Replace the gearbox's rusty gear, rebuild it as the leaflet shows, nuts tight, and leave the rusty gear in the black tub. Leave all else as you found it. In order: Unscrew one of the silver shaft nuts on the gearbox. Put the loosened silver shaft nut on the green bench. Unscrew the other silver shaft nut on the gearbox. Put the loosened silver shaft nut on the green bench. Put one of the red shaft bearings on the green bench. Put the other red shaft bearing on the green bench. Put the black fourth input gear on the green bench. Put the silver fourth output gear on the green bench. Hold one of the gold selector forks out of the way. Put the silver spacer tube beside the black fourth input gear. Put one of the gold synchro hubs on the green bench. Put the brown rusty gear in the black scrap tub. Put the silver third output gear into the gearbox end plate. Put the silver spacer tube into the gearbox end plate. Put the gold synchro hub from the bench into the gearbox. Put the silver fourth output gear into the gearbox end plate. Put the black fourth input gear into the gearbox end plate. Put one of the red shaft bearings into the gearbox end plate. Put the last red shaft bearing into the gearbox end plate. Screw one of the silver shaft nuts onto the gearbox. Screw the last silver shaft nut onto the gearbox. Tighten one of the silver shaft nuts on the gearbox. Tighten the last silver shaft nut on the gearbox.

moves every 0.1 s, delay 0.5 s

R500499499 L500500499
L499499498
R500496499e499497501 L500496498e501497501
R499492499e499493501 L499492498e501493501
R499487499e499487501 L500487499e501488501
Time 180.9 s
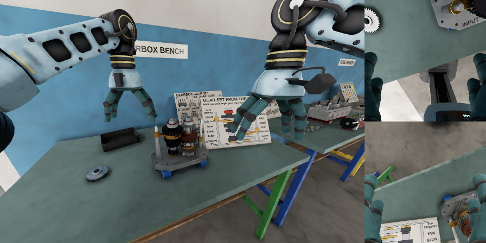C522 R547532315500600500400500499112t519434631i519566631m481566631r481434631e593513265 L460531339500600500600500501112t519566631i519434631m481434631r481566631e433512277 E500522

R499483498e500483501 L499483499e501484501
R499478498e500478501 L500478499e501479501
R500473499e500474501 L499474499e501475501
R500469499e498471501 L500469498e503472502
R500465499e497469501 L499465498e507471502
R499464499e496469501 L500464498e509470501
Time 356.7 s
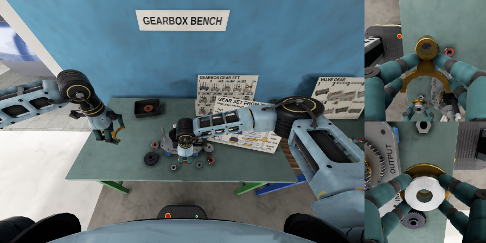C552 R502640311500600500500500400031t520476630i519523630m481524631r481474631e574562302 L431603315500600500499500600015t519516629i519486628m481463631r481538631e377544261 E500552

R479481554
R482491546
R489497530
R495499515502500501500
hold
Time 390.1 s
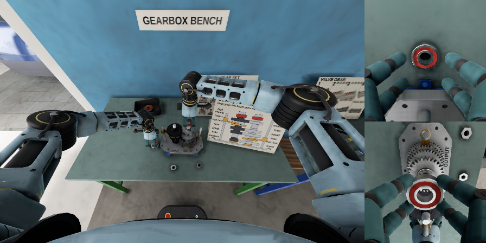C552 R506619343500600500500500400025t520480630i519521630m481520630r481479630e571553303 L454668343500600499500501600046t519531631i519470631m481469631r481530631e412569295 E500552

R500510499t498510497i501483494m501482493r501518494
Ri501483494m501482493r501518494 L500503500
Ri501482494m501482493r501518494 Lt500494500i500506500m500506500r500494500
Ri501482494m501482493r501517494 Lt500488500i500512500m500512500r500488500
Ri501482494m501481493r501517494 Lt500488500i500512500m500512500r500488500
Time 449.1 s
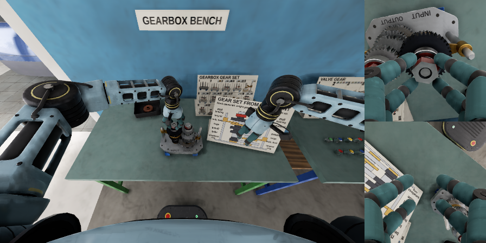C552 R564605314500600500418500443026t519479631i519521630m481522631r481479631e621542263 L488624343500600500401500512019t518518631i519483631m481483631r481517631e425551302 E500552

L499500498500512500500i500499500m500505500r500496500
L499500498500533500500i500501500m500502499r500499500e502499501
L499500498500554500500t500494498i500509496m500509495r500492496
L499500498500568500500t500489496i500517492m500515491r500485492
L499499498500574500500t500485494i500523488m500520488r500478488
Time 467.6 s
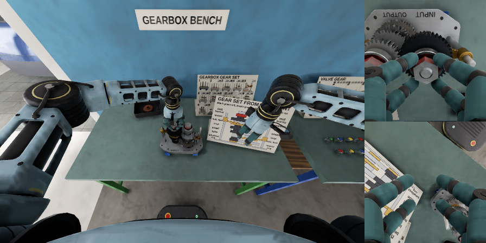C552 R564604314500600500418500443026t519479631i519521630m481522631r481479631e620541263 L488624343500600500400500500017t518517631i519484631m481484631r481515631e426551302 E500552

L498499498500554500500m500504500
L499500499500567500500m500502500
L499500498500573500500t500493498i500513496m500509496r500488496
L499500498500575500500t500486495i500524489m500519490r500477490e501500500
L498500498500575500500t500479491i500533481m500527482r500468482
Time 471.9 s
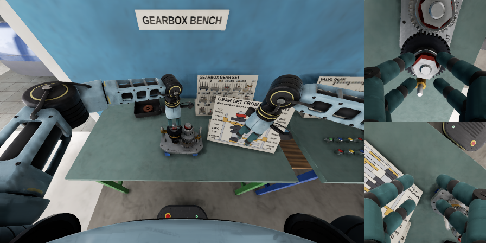C552 R563604314500600500418500443026t519479631i519521630m481522631r481479631e620541263 L488621343500600500515500401027t520522632i519479631m481479631r481521631e425552302 E500552

hold
hold
L486496492
L472492485
L454488476
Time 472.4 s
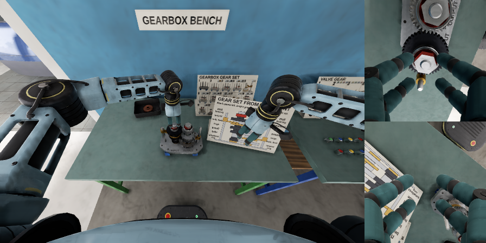C552 R563604314500600500418500443026t519479631i519521630m481522631r481479631e620541263 L488618343500600500515500401027t518521631i519479631m481479631r481522631e425551302 E500552

L443485470
L436483466
L434483464e438490463
L434483464e441491458
L434483464e445491453
L435483464
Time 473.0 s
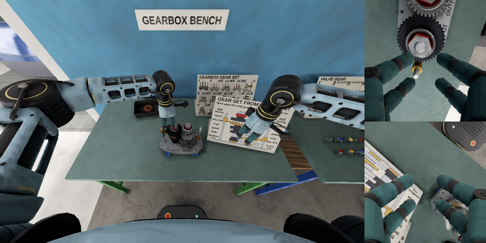C552 R563604314500600500418500443026t519479631i519521630m481522631r481479631e620541263 L480616339500600500515500401027t518521631i519479631m481479631r481521631e417549300 E500552

L436483464
L443484468
L453487474
L469492482
hold
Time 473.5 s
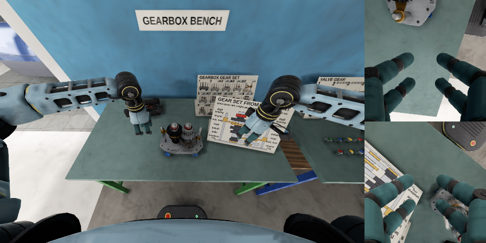C552 R564605314500600500418500443026t519479631i519521630m481522631r481479631e621541263 L456610326500600501515501401027t518521631i519479631m481479631r481521631e394546286 E500552

hold
hold
hold
hold
hold
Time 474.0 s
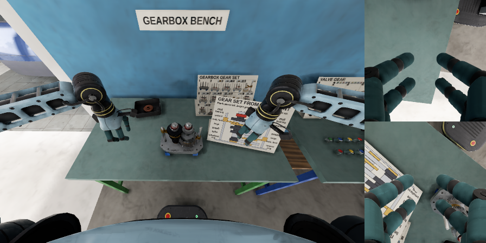C552 R564604314500600500418500443026t519479631i519521630m481522631r481479631e621541264 L438605317501600501515500401027t518521631i519479631m481479631r481521631e380546267 E500552

hold
hold
L500499499
hold
L500499498
hold
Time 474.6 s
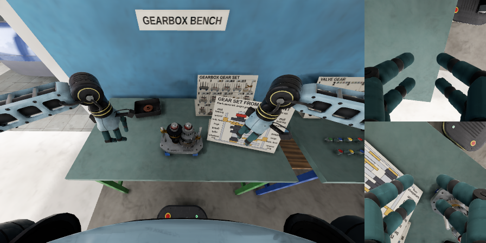C552 R564604314500600500418500443026t519479631i519521630m481522631r481479631e621541263 L436605316500600500515500401027t518521631i519479631m481479631r481521631e379546265 E500552

hold
hold
hold
hold
hold
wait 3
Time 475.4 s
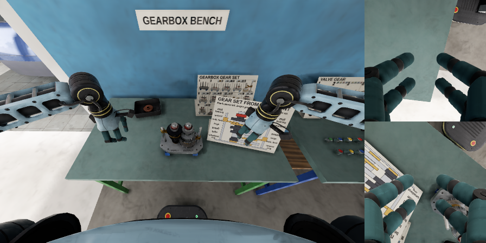C552 R564604314500600500418500443026t519479631i519521630m481522631r481479631e621541263 L436604316500600500515500401027t518521631i519479631m481479631r481521631e379546265 E500552

hold
hold
hold
hold
hold
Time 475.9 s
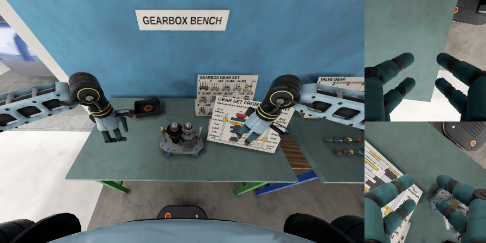C552 R564604314500600500418500443026t519479631i519521630m481522631r481479631e621541263 L436604316500600500515500401027t518521631i519479631m481479631r481521631e379546265 E500552

done
